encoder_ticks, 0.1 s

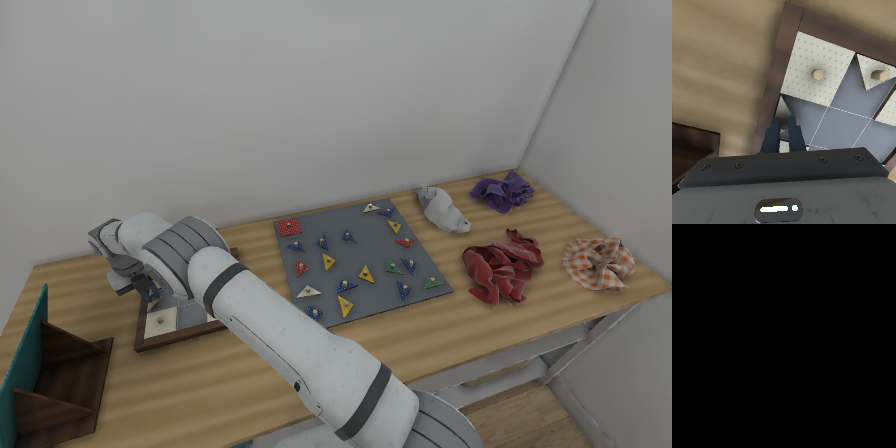R joints -39 69 52 0 60 17, 623 456 845, 0 -1 -100, 38 -93 1, 11. Torso joints 541. Base. Camera 3 126 1577, 70 -21 -68, -29 -96 0
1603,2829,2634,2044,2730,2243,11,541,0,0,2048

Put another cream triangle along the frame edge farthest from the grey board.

1602,2835,2629,2044,2728,2244,0,541,0,0,2048
